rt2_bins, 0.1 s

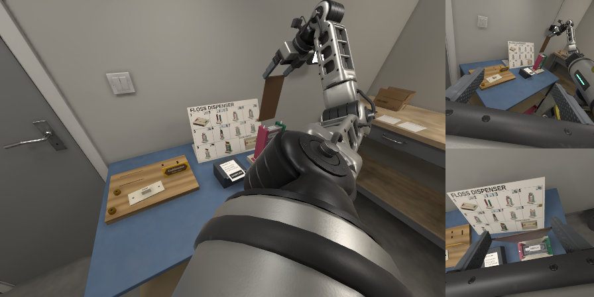R 146 -756 442, 51 -40 -76, -63 -78 -1, 97. L 375 247 496, 7 -98 -16, -99 -8 7, 110. Base. Head -66 37. Camera 75 -80 558, 33 -73 -60, -91 -41 0

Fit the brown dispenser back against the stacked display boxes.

0 125 126 125 128 129 128 42 128 128 128 128 128 128 0 128 128 128 128 128
